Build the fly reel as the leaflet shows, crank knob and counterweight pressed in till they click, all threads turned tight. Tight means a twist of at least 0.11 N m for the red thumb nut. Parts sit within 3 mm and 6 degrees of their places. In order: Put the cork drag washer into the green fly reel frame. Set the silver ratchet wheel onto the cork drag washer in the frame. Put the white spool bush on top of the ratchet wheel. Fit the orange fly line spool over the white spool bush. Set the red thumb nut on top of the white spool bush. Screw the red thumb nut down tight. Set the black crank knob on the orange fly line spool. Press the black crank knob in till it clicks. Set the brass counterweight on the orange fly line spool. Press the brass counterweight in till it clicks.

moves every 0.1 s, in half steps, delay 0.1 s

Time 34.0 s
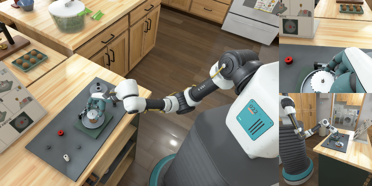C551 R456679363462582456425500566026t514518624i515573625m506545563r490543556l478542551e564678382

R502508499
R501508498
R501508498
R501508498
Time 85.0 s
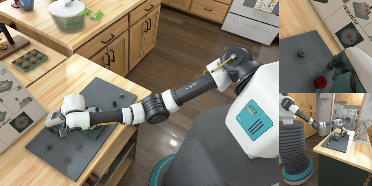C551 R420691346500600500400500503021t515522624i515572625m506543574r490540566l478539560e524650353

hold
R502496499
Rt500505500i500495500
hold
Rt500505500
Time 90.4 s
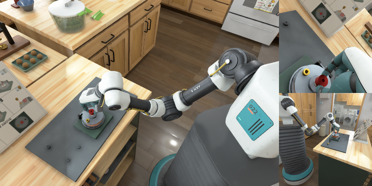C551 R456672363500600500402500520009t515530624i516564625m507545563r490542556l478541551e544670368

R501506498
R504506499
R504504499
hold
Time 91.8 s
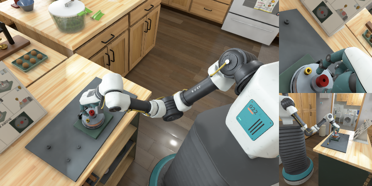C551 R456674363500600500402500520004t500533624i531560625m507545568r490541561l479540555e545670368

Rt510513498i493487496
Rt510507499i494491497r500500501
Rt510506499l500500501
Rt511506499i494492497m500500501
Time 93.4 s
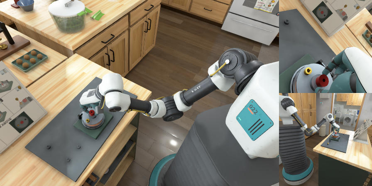C551 R456674363500600500402500520016t512526624i519568626m507545570r490542562l478540556e545670368

Rt486508500i513493500
Rt494509499i505492499
Rt503511499i498489498
Rt509513498i493487496
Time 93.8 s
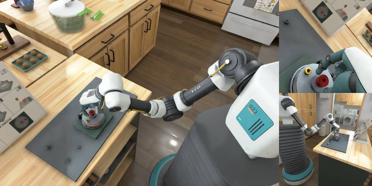C551 R456674363500600500402500520002t501535624i530559625m507545570r490542562l478540556e545670368

Rt511508499i494490497
hold
Rt511506499i495492497
Rt511507498i494491496
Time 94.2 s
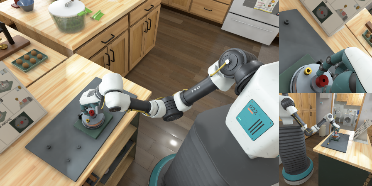C551 R456674363500600500402500520002t504535624i527559626m507545570r490542562l478540556e545670368

Rt511508497i493491496
Rt511509497i493491496
Rt511510496i494490496
Rt511512496i496489496
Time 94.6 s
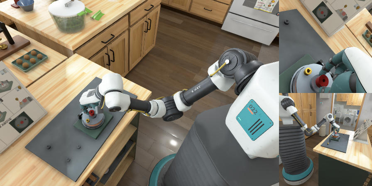C551 R456674363500600500402500520008t510531624i520563626m507545570r490542562l478540556e545670368

Ri498488496
Rt504500500i497500500
Rt503497500i498503500
Rt502495500i499505500
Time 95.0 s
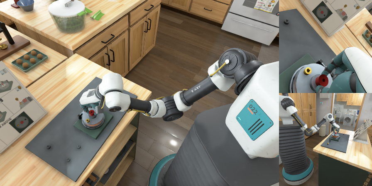C551 R456674363500600500402500520011t516529624i515565626m507545570r490542562l478540556e545670368

Rt498496500i501503500
Rt491499500i507501500
Rt486504500i513497500
Rt485507500i514493500
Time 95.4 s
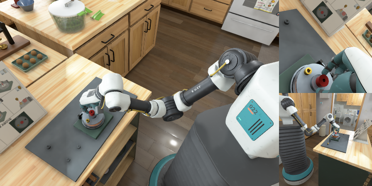C551 R456674363500600500402500520015t509526624i522567626m507545570r490542562l478540556e545670368

Rt491508499i509492499
Rt500510499i501490498
Rt508512499i495488497
Rt510512499i493488497
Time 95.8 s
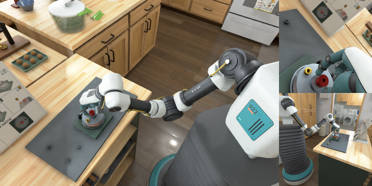C551 R456674363500600500402500520000t502536624i529557625m507545570r490542562l478540556e545670368

Rt510507500i494491498
Rt510506499i494492497
Rt511507498i494492496
Rt511508497i494491495
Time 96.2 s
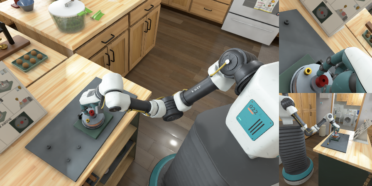C551 R456674363500600500402500520003t505534625i526559626m507545570r490542562l478540556e545670368

Rt512509497i494491496
Rt511510496i494490496
Rt511511496i495489496
Ri496488496
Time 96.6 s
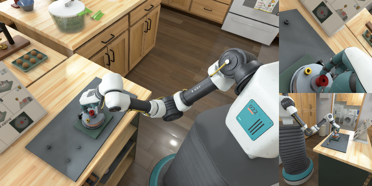C551 R456674363500600500402500520008t512531624i519563626m507545570r490542562l478540556e545670368

Rt508513496
Rt503499500i498502500
Rt501496500i499505500
Rt500495500i500505500
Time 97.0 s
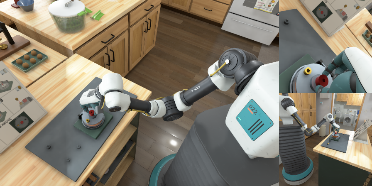C551 R456674363500600500402500520012t516529624i515565626m507545570r490542562l478540556e545670368

Rt495497500i505502500
Rt488501500i511499500
Rt484506500i514494500
Rt487508500i511492500
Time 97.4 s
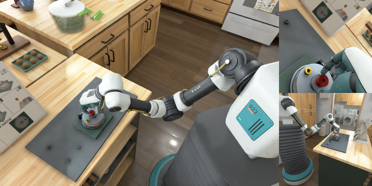C551 R456674363500600500402500520013t506527625i525566626m507545570r490542562l478540556e545670368

Rt496509499i504491499
Rt505511499i497489498
Rt510513498i493488496
Rt511507499i494491497
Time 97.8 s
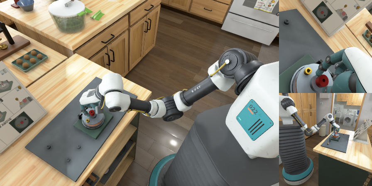C551 R456674363500600500402500520000t502536624i528558625m507545570r490542562l478540556e545670368

hold
Rt511507499i495492497
Rt511508498i495491496
Rt512508497i494491496
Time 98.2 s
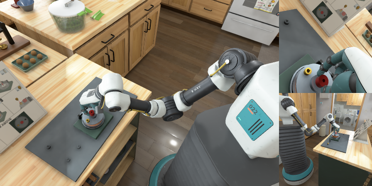C551 R456674363500600500402500520004t506534625i526560626m507545570r490542562l478540556e545670368

Ri494490496
Rt511510496i493489496
Rt511512496
Ri497488496
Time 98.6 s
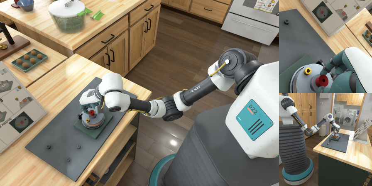C551 R456674363500600500402500520009t513530624i517563626m507545570r490542562l478540556e545670368

Rt504500500i498501500
Rt502497500i499504500
Rt501495500i499505500
Rt497496499i503503499
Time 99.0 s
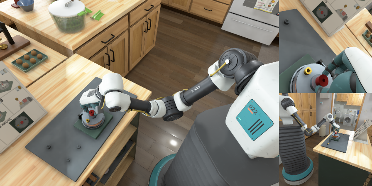C551 R456674363500600500402500520013t517527624i515566626m507545570r490542562l478540556e545670368

Rt490499500i508500500
R502498499t485504500i514496500
Rt485508500i513493500
Rt492509499i507492499
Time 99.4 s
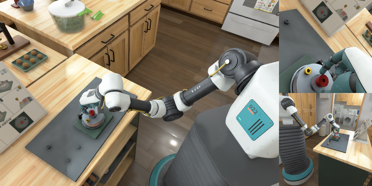C551 R456674363500600500402500520011t503529624i528564626m507545570r490542562l478540556e545670368

Rt501511499i499490498
Rt509512499i494488497
Rt510512499i493488497
Rt511506500i495491498
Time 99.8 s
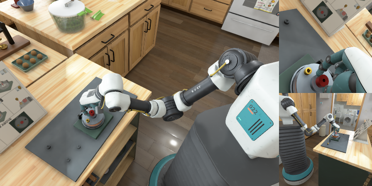C551 R456674363500600500402500520000t502537624i528558625m507545570r490542562l478540556e545670368

Rt511506499i495492497
Ri495491496
Rt511508497i494491496
Rt512509497i494490496
